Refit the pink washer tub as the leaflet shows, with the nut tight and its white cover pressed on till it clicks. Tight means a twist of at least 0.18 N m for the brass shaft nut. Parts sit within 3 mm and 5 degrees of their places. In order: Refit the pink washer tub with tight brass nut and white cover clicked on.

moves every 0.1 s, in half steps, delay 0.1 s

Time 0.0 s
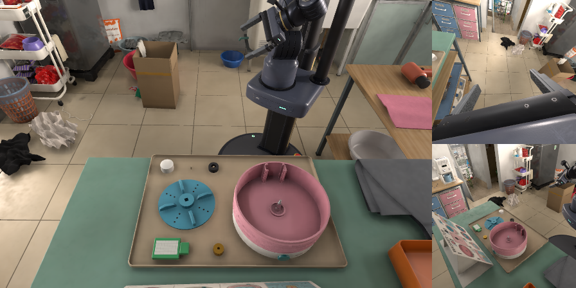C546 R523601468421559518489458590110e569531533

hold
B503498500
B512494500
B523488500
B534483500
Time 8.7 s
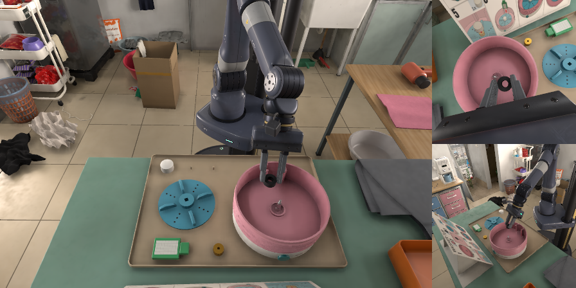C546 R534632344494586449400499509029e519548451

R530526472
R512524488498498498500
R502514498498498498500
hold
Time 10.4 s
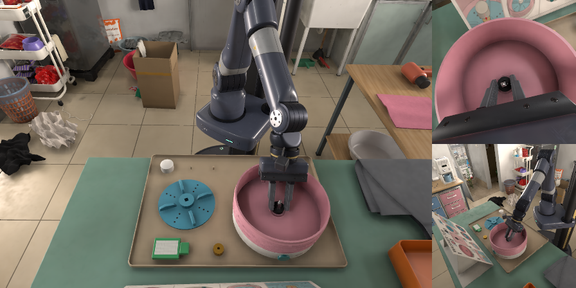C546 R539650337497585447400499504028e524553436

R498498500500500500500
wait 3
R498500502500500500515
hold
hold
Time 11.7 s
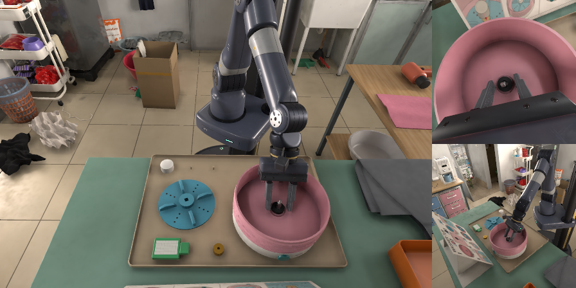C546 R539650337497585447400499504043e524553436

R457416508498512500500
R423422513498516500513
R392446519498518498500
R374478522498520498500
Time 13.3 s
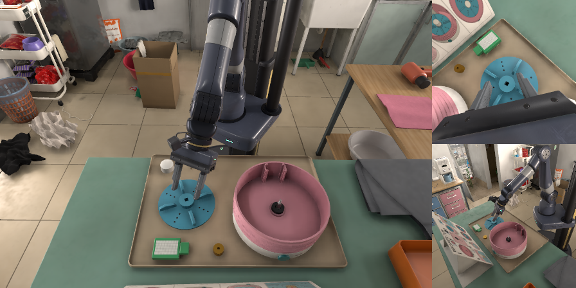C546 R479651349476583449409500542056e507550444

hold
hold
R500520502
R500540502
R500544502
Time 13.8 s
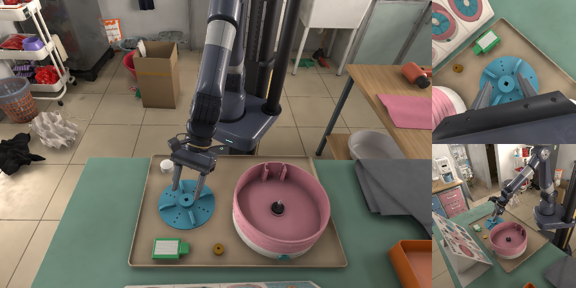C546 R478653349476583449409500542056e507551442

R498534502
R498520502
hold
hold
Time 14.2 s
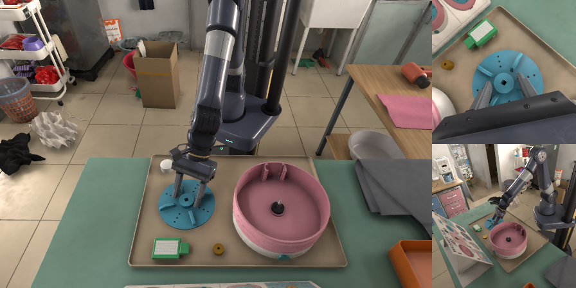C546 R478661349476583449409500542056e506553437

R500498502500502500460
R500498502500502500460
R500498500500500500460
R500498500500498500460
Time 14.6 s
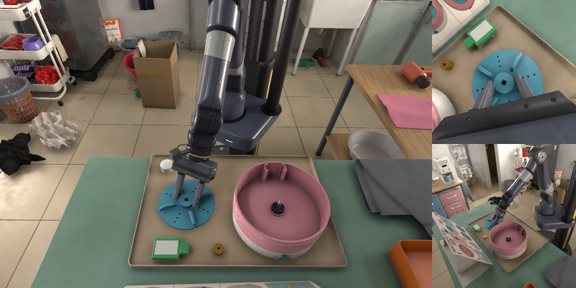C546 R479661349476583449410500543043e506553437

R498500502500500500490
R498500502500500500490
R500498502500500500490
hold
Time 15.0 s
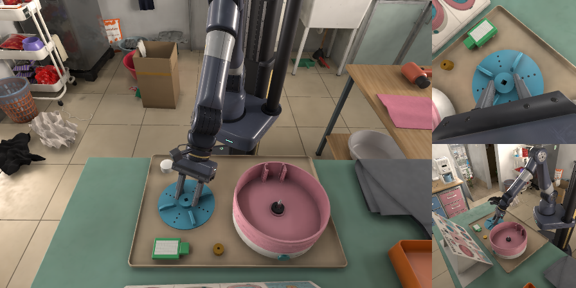C546 R479661349476583449410500543041e506553437

hold
hold
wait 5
R500472502
R500440502
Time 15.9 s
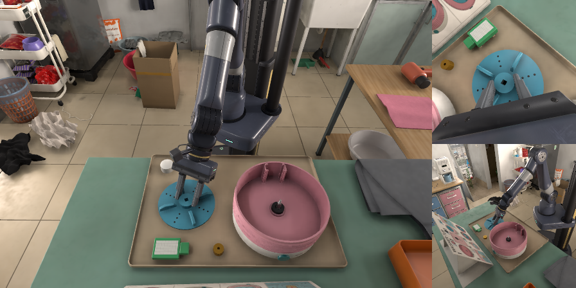C546 R479661349476583450410500543041e506553437

R503408504500504500500
R512390500500510500500
R538394497500514500500
R567412491500516500500
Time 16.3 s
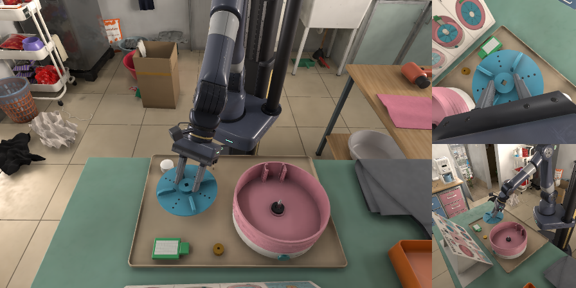C546 R481640349473583451412500547041e509549448

R595444487498518500500
R611474485498518500500
R619492483500518500500
R621498483500518498500
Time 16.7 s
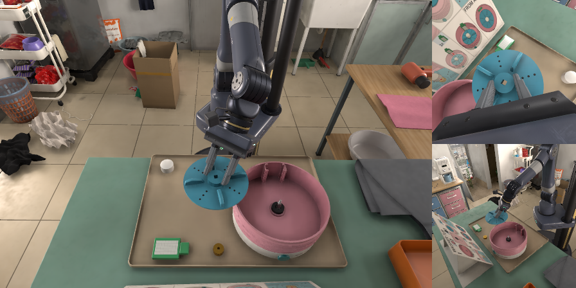C546 R501630346467582454419500558041e515548451

R621500483500518498500
R617500484500516500500
R605504485500512500500
R587510488500508498500
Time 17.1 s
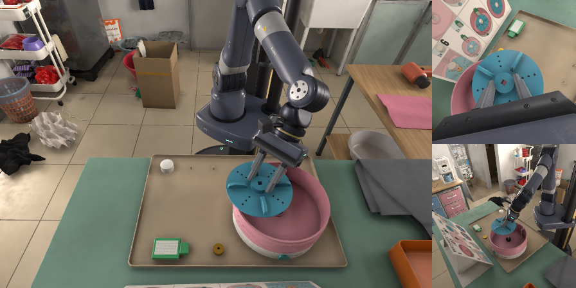C546 R527630341461582459427500568041e524551441

R558514494500504498500
R534516497
R514510500
R502504500
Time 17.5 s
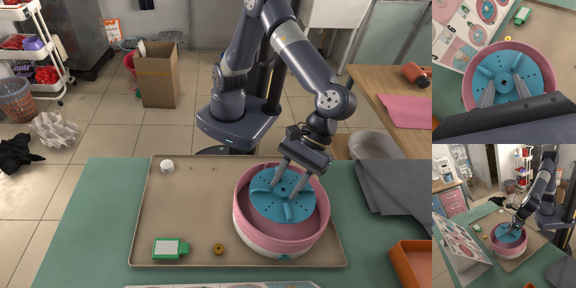C546 R539634339461583460429500570041e531555435

hold
hold
R498512500498502500500
R498528500498504500500
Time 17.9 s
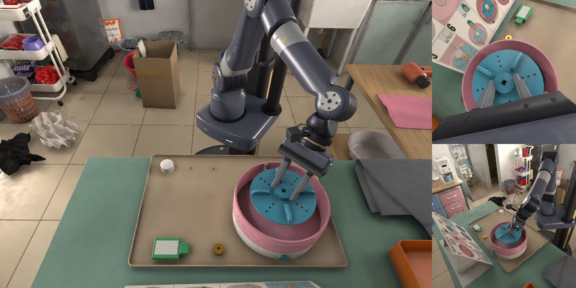C546 R539634339461583460429501570041e531555435

R498530500
R498522500
R498518502
R498520502
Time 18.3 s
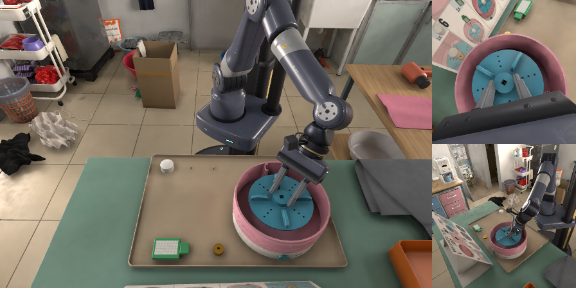C546 R539640338460582460430501572041e532557433

R498520502
R498520502
R498518502
R498518500
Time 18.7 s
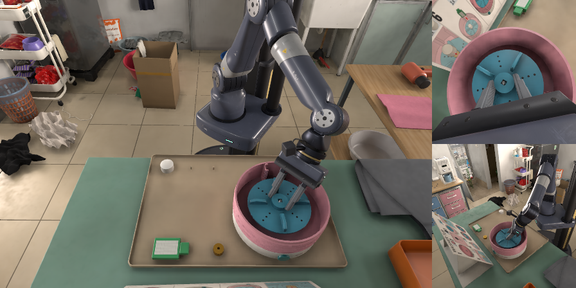C546 R539645338460582460430501572041e533558431

R498510502
R498502502
hold
hold
R498500502500500500512
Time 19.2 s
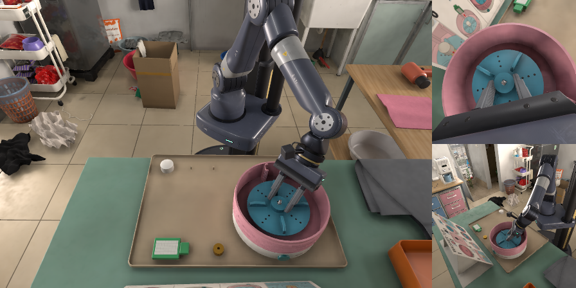C546 R539647338460582460430501571041e533558430

hold
hold
hold
hold
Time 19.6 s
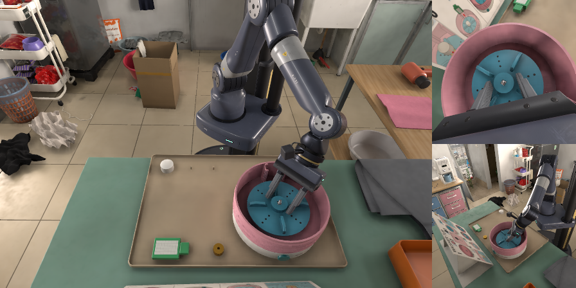C546 R539647338460582460430501571053e533558430

hold
R498472500499500496500
R494442497501502490500
R472428486503502479500
R451430470508504471485
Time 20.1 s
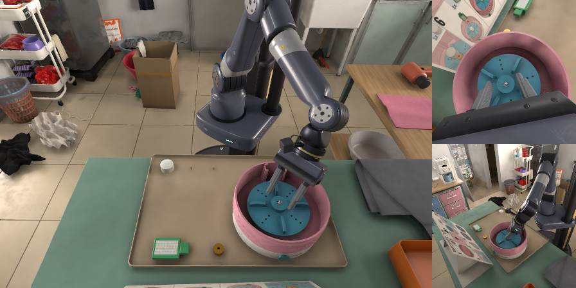C546 R538640338464585460431504572053e531557432

R429454457511506466500
R416480447513508466500
R410498446518510469500
R407508444522510473500
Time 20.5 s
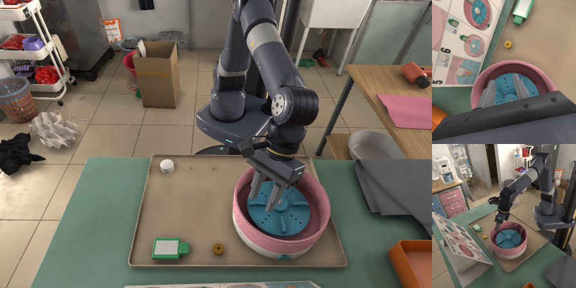C546 R521632328484594470437514576038e522557430

R416528449525510478500
R423550456528512484500
R446568471525512490500
R467576482522510495500
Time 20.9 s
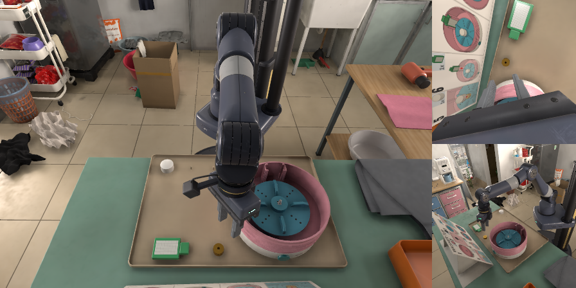C546 R504640318498599489446508584038e512570411

R485564494514506498500
R494546501508504501500
R498522502
R500506502
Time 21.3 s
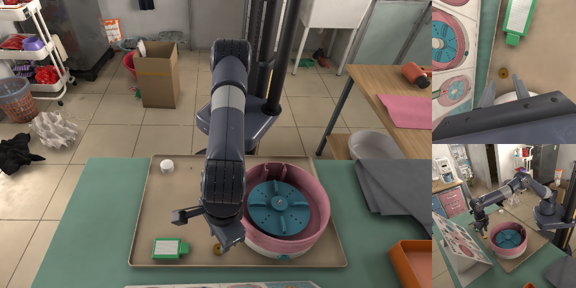C546 R501653317499600500450500587038e509581401

hold
hold
R498520500500500498500
R498540498
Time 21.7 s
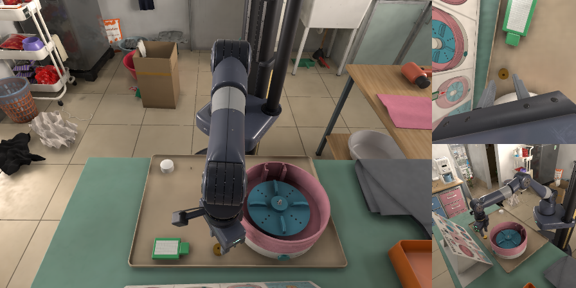C546 R501653317499600499450500587038e509582400

R498546500
R498536502
R498520502
hold
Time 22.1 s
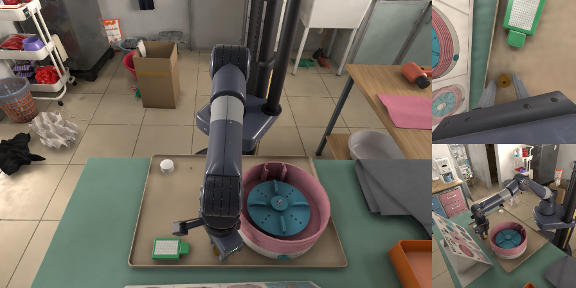C546 R500663316500600499450500586038e508584399

hold
R501498504500500500462
hold
hold
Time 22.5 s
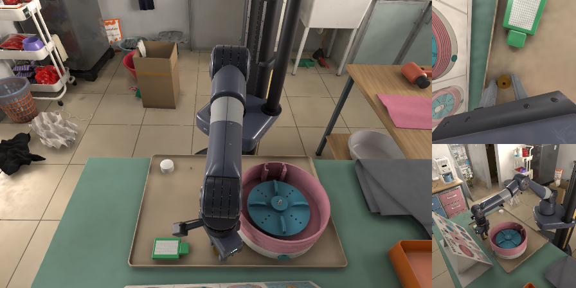C546 R500663316500600500450500586029e508585398

hold
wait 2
R498472502
R500440502500496500500
R503408504498482500500
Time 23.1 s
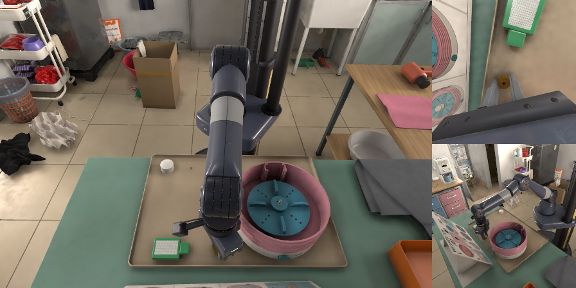C546 R500661316500600500450500586025e508584399

R509388509498464500500
R534392524500448500500
R560414540502438500500
R582444555500434500500
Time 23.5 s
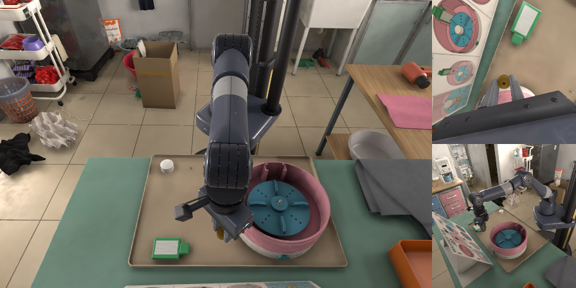C546 R504640318500600499430501572025e510578403

R596472565500432500500
R602492569500434500500
R598504565500440500500
R585514557500452500500
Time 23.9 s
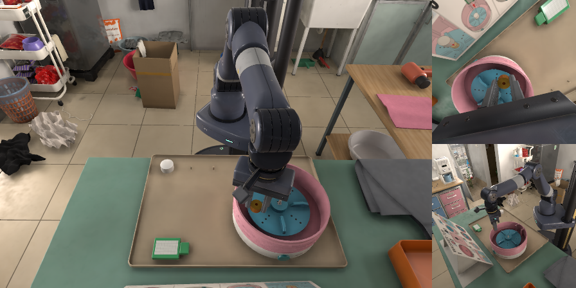C546 R524633330499600499404500529025e519567415

R565522545500468500500
R538526527500484500500
R516524512
R505514503
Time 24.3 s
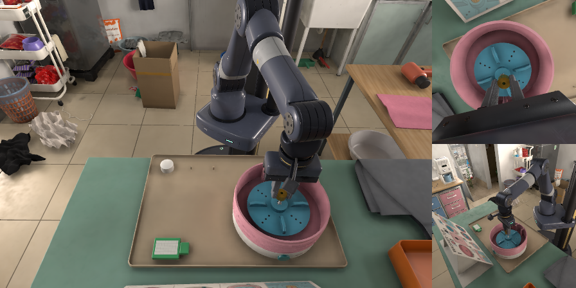C546 R539637339499600499400499504025e524562421

R500504502
R498498502
hold
hold
hold
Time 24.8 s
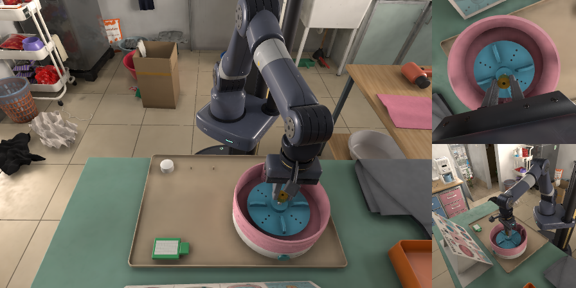C546 R539639339499600499400499504025e525562421

R498500502
R498504502502500498500
R498508502
R500508502
R500508502
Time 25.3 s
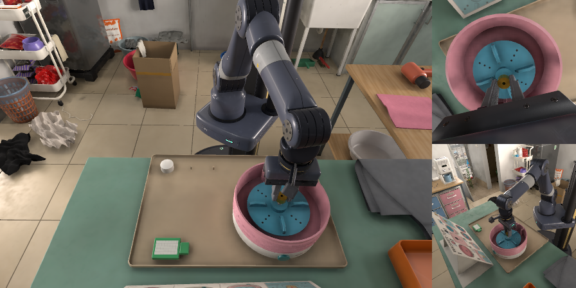C546 R539641339500600500400500504025e524563420

R498508502
R498508502
R498508502
R500508502
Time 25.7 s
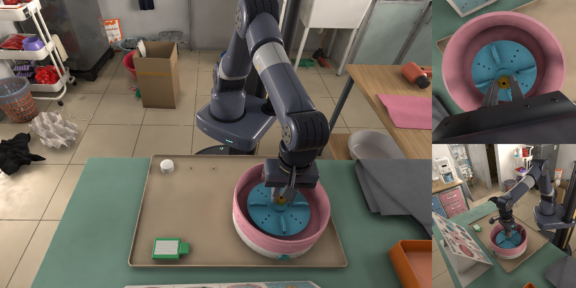C546 R539643339500600499400500504025e524563420

R500508502
R498498502
hold
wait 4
R498498502500548500500
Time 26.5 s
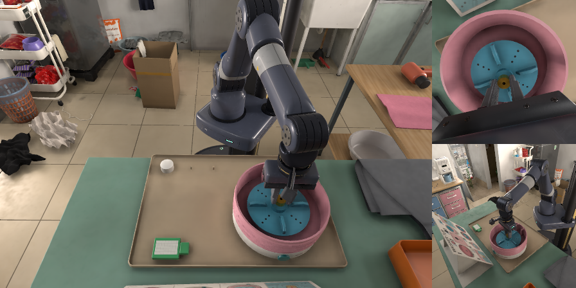C546 R539644339500600500400500504025e525563420

R498498502500594500500
R498498502500610500500
R498498502500612502500
R498498502500612502500
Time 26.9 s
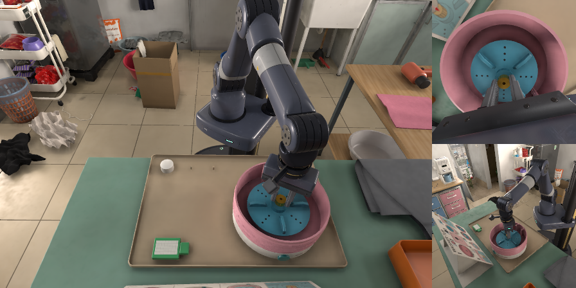C546 R539644339500600499416500554025e525563420

R498498502500610500500
R498498502500614500500
R498498502502612500500
R498498502502610500500
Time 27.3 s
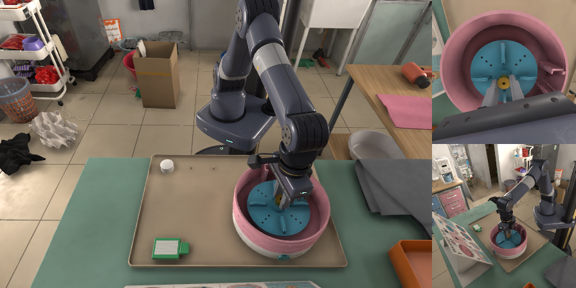C546 R539644339500600499485501599025e525563420

R498498502500614500500
R498498502502612500500
R498498502502612500500
R499498504500610500500
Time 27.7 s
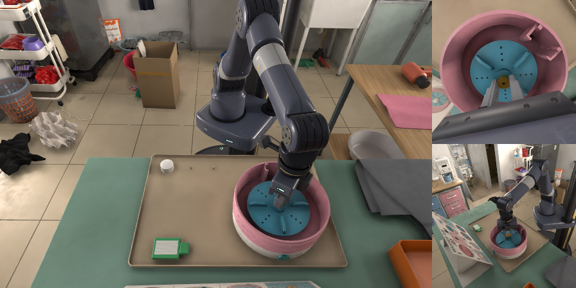C546 R539644339500600499563501578025e525563420

R499498504500612500500
R499498504502614500500
R499498504502612500500
R499498504500612500500
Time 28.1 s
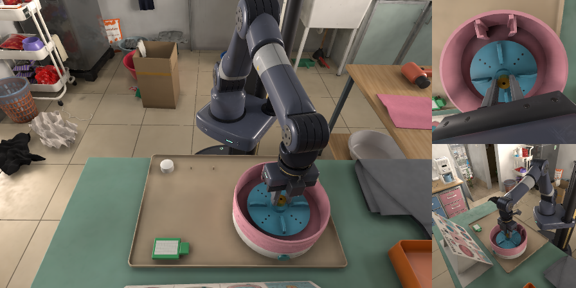C546 R539644339500600499600501506025e525563420

R499498504500610500500
R499498504500612500500
R499498504500614500500
R501498504502612500500
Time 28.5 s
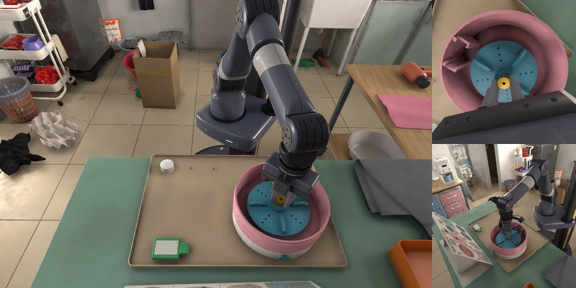C546 R539644339499600499572500430025e525563420

R501498504500612500500
R500498502500610500500
R500498502500612500500
R500498502500612500500
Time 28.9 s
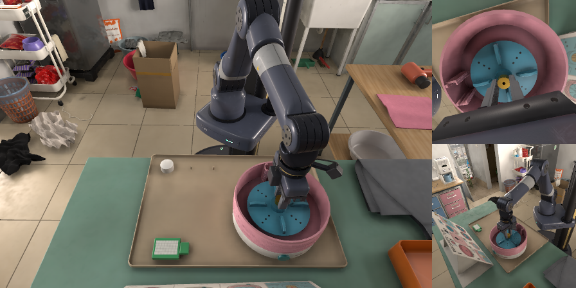C546 R539644339499600499496499400025e525563420

R500498502500612500500
R500498502500612500500
R500498502500602500500
R498498502500566500500
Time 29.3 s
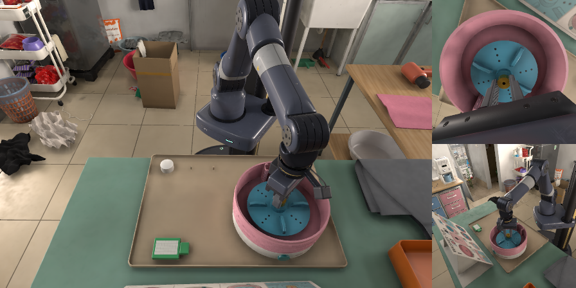C546 R539644339499600499423499436025e525563420

hold
hold
hold
R500500502500500500510
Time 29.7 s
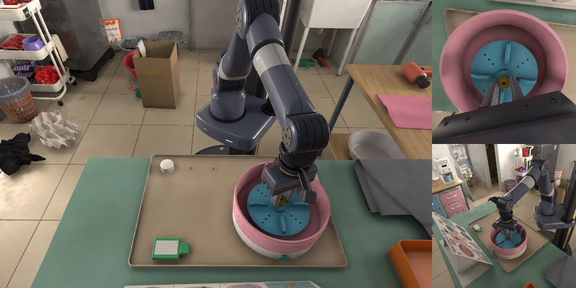C546 R539644339499600499408499461025e525563420

R500500502500500500508
hold
R498498502
R498498502500476500500
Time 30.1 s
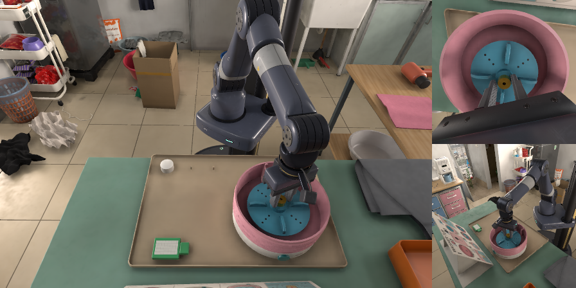C546 R539644339499600499408499461033e525563420

R498498502500432500500
R498498502500400498500
R498498502500388498500
R498498502500388500500
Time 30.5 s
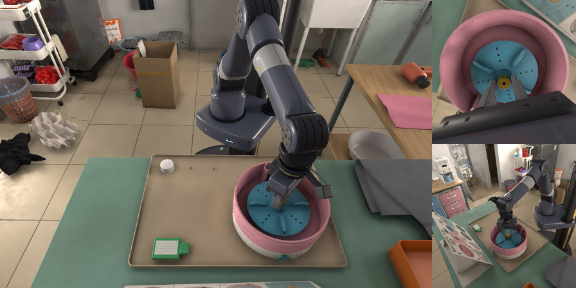C546 R539644339500600500441500419033e525563420

R500498502500388500500
R500498502500390500500
R498498502500390500500
R498500502500388498500
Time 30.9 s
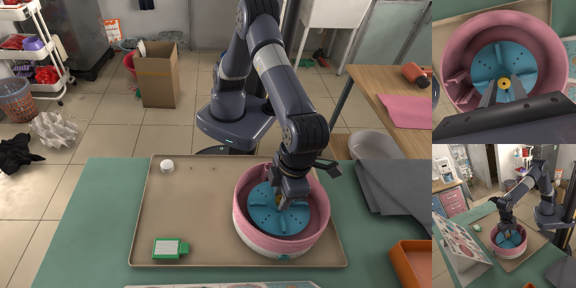C546 R539644339499600500521500402033e525563420

R498500502500390498500
R498498502498390500500
R500498502498388500500
R500498502500388500500
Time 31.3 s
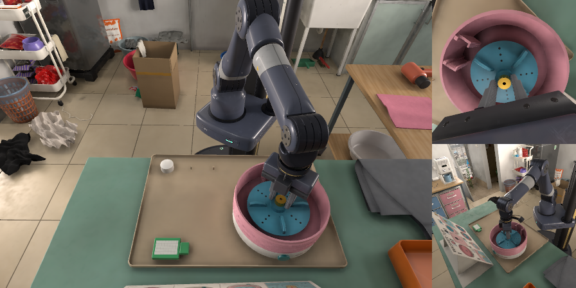C546 R539644339499600499586500449033e525563420

R500498502500388500500
R498498502500388500500
R498498502500390500500
R498498500500388500500
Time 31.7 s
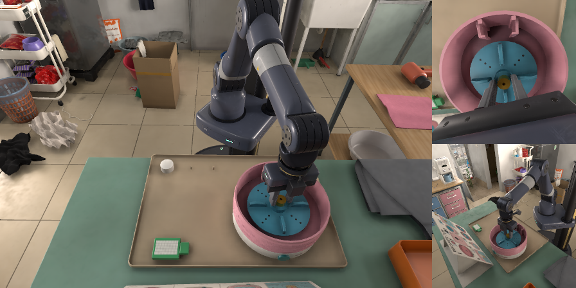C546 R539644339499600499596501529033e525563420

R500498502500388500500
R498498502500388500500
R498498502500388500500
R498498502500390498500
